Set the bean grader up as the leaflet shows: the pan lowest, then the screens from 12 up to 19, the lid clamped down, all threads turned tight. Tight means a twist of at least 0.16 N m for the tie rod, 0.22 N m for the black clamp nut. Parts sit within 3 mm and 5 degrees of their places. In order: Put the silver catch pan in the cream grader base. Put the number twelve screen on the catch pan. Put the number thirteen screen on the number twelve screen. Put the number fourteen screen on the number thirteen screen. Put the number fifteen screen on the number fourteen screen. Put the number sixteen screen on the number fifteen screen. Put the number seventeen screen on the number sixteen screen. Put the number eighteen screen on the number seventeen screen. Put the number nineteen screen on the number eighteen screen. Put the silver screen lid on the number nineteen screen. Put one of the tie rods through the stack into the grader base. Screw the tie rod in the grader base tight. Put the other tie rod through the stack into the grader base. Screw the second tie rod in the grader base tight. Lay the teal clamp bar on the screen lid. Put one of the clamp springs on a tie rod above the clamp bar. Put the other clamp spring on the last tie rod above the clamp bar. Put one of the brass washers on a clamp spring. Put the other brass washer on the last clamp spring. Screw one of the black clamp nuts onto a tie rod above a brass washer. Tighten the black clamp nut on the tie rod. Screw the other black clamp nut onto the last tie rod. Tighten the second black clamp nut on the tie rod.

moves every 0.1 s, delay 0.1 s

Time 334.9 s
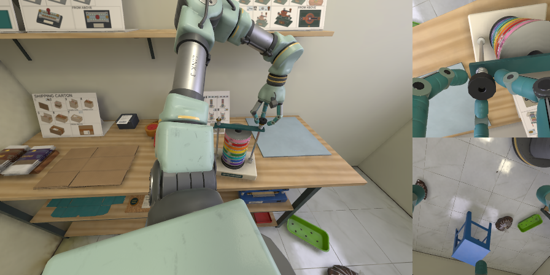C540 R597581120500600500515500599140t500421646i567539646m432539647e545556087 L560579367500600500403500475037t500526646i523486646m477487646e495498352 E574541

hold
hold
hold
L499499500500509500500t500497500i498502500m503502500e500504503
L499499500500520500500t500496500i493505500m504502500
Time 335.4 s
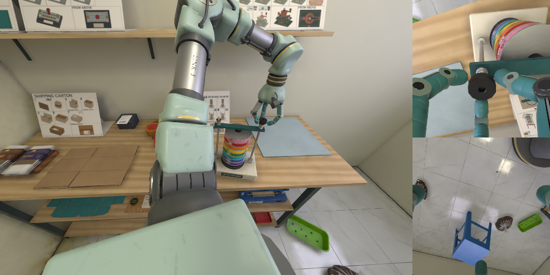C540 R597581120500600500515500599140t500421646i567539646m432539647e545556087 L560579367500600500403500476036t500526646i523487646m477487646e495498352 E574541

L498499500500539500500t500496500i497502500m504502500
L498499500500554500500t500501500i497502500m504502500
L499499500500564500500t500499500m502500500
L499499500500568500500t500494498i493505497m507504497
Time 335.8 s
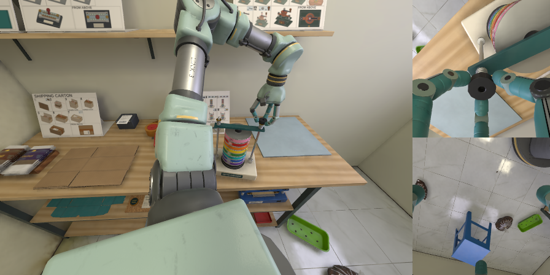C540 R597581120500600500515500599140t500421646i567539646m432539647e545556087 L560579367500600500403500524031t500524647i519488646m480489647e494499353 E574541

L498499500500569500500t500488496i487508494m513507494
L499499500500569500500t500486494i484510491m516509491e498509506
L499499500500569500500i485510492m516508492
L499499500500568500500m516507492
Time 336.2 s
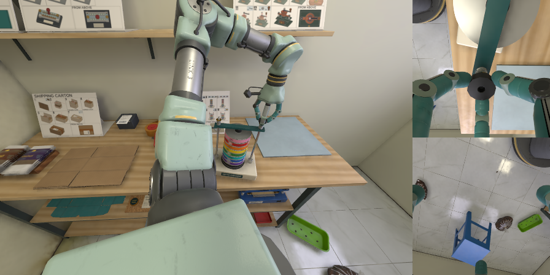C540 R597581120500600500515500599140t500421646i567539646m432539647e545556087 L560579367500600500465500594027t500522646i518489646m481491646e493503355 E574541

L499498500500568500500
L499498500500569500500
L499498500500569500500
L499498500500569500500
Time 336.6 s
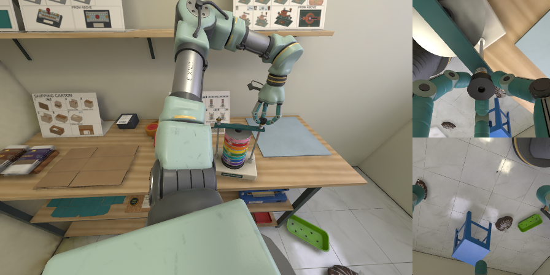C540 R598581120500600500515500599140t500421646i567539646m432539647e545556087 L560579367500600500539500592027t500522646i518488646m481490646e493504356 E574541

L499498500500569500500
L499498500500569500500e500506504
L499498500500569499500
L499498500500568499500
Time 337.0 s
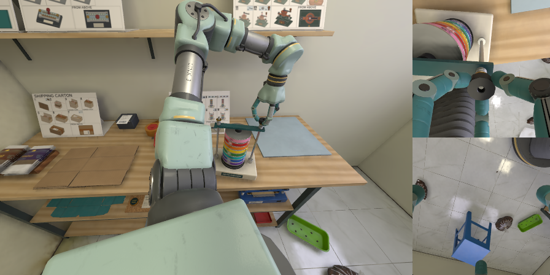C540 R598581120500600500515500599140t500421646i567539646m432539647e545556087 L560579367500600500598500520027t500522646i518488646m481490646e492506357 E574541

L499498500500568500500i486511492m516506492
L499498500500569500500
L499498499500569500500
L499498499500569500500
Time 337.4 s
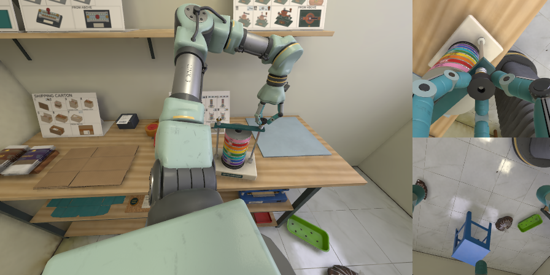C540 R598581120500600500515500599140t500421646i567539646m432539647e545556087 L560579367500600500579500439027t500522646i518488646m481490646e492506358 E574541

L499498500500569500500
L499498500500569500500e501504502
L499498500500569500500
L499498499500568500500
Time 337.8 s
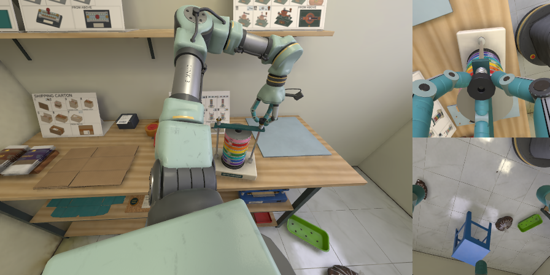C540 R598581120500600500515500599140t500421646i567539646m432539647e545556087 L560579367500600500515500401027t500522646i518488646m481490646e491507358 E574541

L499498499500568500500m517505492
L499498499500565500500
L499498500500545500500
L499498500500522500500
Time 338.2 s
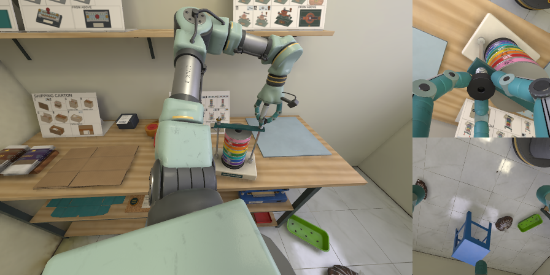C540 R598580120500600500515500599140t500421646i567539646m432539647e545555087 L560579367500600500433500425027t500522646i518489646m482490646e491507358 E574541

L499498499500506500500
hold
hold
L499498500500492500500t500494498i492506497m508503497
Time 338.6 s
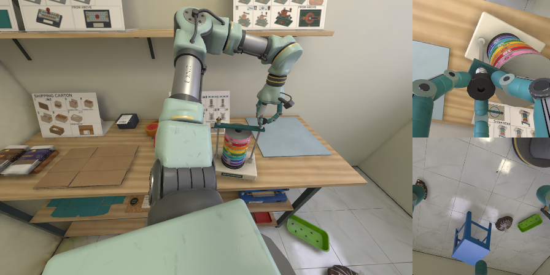C540 R598580120500600500515500599140t500421646i567539646m432539647e545556087 L560579367500600500429500429027t500522646i518489646m482490646e491507358 E574541

L499498499500482500500t500501500i499500500m500501500
L499498499500463500500t500501500i501499500m499499500e503501501
L499499499500446500500t500502500i502498500m498499500
L499499500500435500500t500502499m498499499
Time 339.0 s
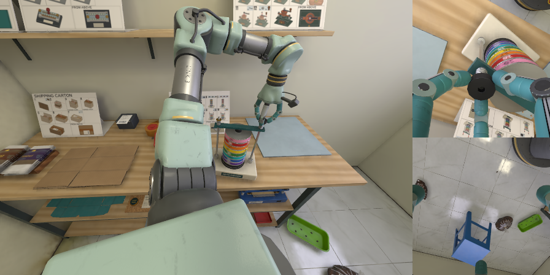C540 R598581120500600500515500599140t500421646i567539646m432539647e545556087 L560579367500600500453500412031t500524646i520488647m480488647e491507358 E574541

L498500500500432500500
L499499500500432500500t500501500
L499499500500432500500i501499499m499500500e502500500
L499499500500431500500i502499500
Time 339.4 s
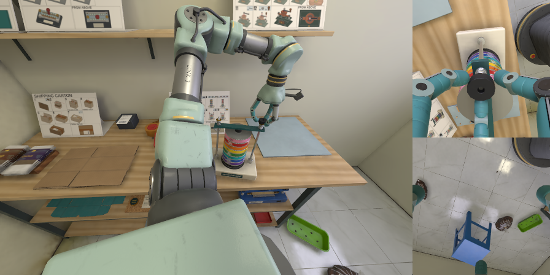C540 R597581120500600500515500599140t500421646i567539646m432539647e545556087 L560579367500600500545500411034t500526646i521487646m478487646e492507358 E574541

L498499500500431500500
L499499500500431500500t500501500
L499499500500431499500i501500500
L498499500500431500500e501499499
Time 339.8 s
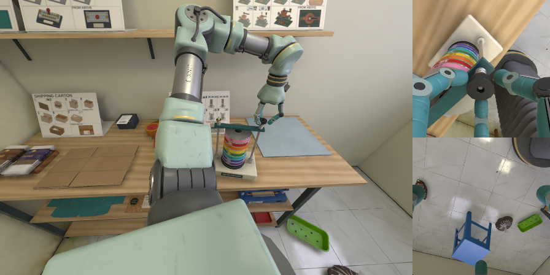C540 R597581120500600500515500599140t500421646i567539646m432539647e545556087 L560579367500600500594500466036t500526646i522486646m478487646e492506358 E574541

L498499499500432500500
L499498500500432500500i501500500m499499500
L499498500501432500500m499499501
L499499500501431500500
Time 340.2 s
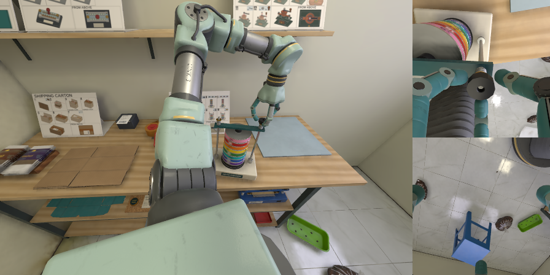C540 R597581120500600500515500599140t500421646i567539646m432539647e545556087 L560579367500600500581500558037t500527646i523486646m477487646e492505357 E574541

L498499499500431500500e503498499
L499499500500431500500
L499499500500431500500
L499499500500431500500
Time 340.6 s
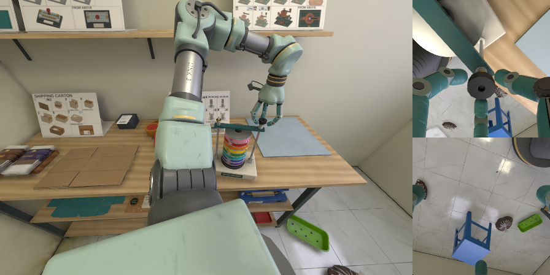C540 R598581120500600500515500599140t500421646i567539646m432539647e545556087 L560579367500600500508500600038t500527646i523486646m477486647e493504356 E574541

L499499500500432500500
L498498500500432500500
L499499500500432500500e503497497
L498499500500431499500
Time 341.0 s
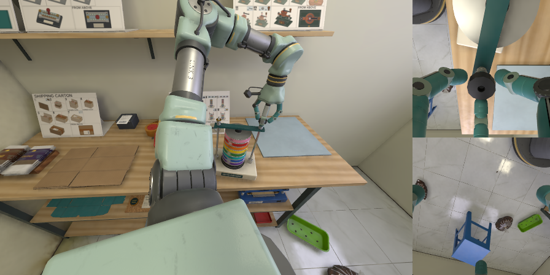C540 R597581120500600500515500599140t500421646i567539646m432539647e545556087 L560579367500600500438500578038t500527646i523486646m477486647e493502355 E574541

L499499500500431500500
L498499500500431500500
L499499500500435500500
L498499500500455500500
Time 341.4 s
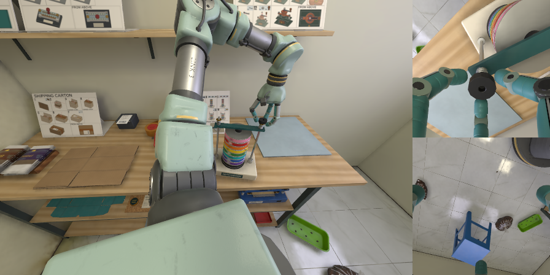C540 R598580120500600500515500599140t500421646i567539646m432539647e545556087 L560579367500600500400500503038t500527646i523486646m477486647e494500353 E574541

hold
L499499500
hold
hold
